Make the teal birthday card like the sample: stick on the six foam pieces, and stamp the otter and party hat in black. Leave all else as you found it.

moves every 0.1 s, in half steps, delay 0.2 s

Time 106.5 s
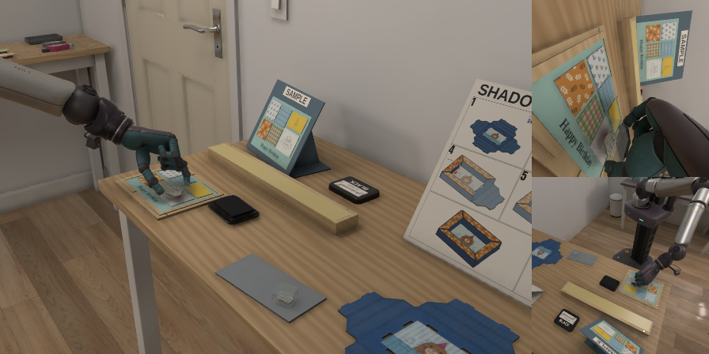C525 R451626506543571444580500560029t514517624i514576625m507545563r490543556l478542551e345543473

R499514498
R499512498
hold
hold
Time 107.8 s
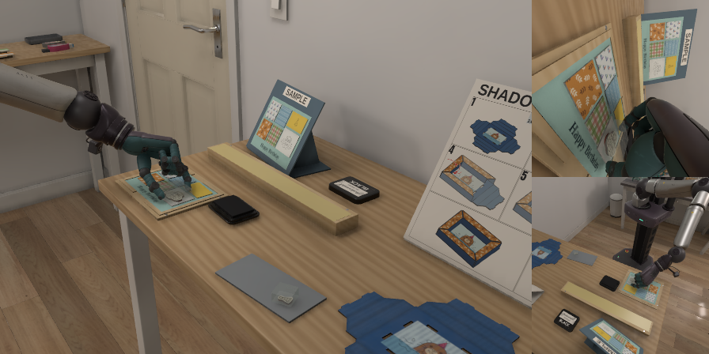C525 R451629506543570443580500560029t512517624i514576625m507545563r490543556l478542551e345546474

R525446451500490500500
R544458422500484500500
R556474399500480500500
R564484387500478500500
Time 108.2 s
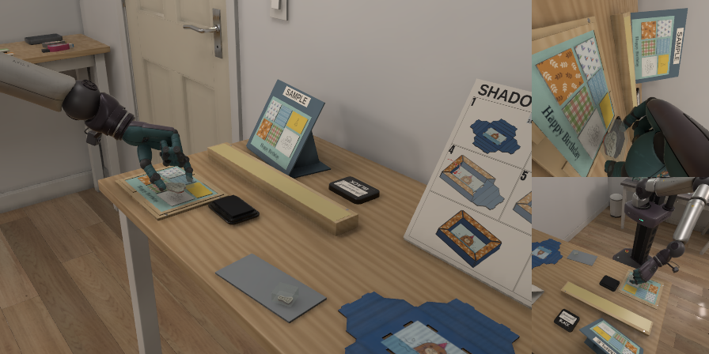C525 R453621502544570444578500562029t514517624i514576625m507545563r490543556l478542551e345540472

R565490383500476500500
R566494382500476500500
R565496383500476500500
R566498382502476499500
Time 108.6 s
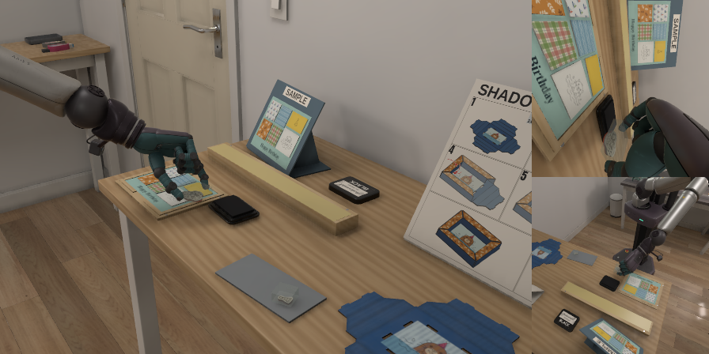C525 R463619487550570449571500570029t514517624i514576625m507545563r490543556l478542551e348532469

R566498382502476499500
R566498380502476499500e589496507
R566498380500476500500e601500504
R565500383500474500500e613506501
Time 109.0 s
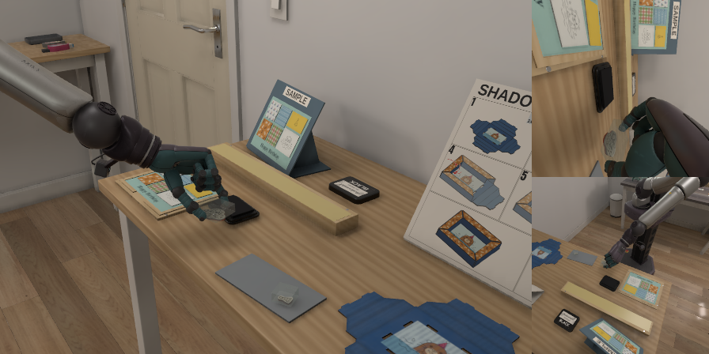C525 R475619466557570458560500580029t514517624i514576625m507545563r490543556l478542551e358529470

R562504388500476500500e620512497
R557510397500478500500e622518491
R546522412500482500500e610532494
R535536432500486500500e594544496
